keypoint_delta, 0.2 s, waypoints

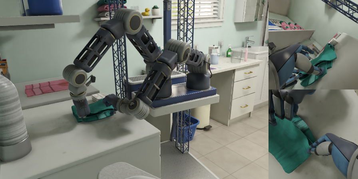R -255 385 872, -37 61 70, 40 79 -47, 0, tips 13 33 106, 14 46 106, 6 37 59, -8 34 53. L -146 387 936, -54 67 51, 49 74 -46, 40, tips 13 -4 105, 12 -76 105, 5 -37 62, -8 -34 55. Camera 427, -1 31 95, 100 5 0

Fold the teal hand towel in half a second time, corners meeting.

R500500500t501512496i502490496m500500497r500500499 L500501500503504497497496502t499506499i500500500m499500500r499500500
